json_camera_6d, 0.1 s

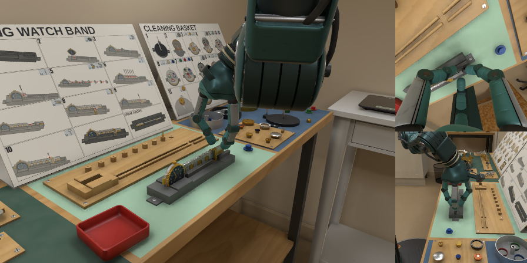R 49 16 661, -4 94 34, 99 9 -14, 21, tips 0 -18 152, 16 9 152, -16 9 152. Base. Camera 295, 3 -94 -35
{"arm": {"position": [0.049, 0.016, 0.661], "rotation": [0.165, -0.332, 0.929, 0.986, 0.091, -0.143], "gripper": 0.021, "thumb": [0.000, -0.018, 0.152], "index": [0.016, 0.009, 0.152], "middle": [-0.016, 0.009, 0.152]}, "base": [0.000, 0.000, 0.000]}

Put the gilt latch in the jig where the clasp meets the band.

{"arm": {"position": [0.048, 0.023, 0.663], "rotation": [0.169, -0.334, 0.927, 0.985, 0.092, -0.146], "gripper": 0.019, "thumb": [0.000, -0.017, 0.152], "index": [0.016, 0.009, 0.152], "middle": [-0.016, 0.009, 0.152]}, "base": [0.000, 0.000, 0.000]}
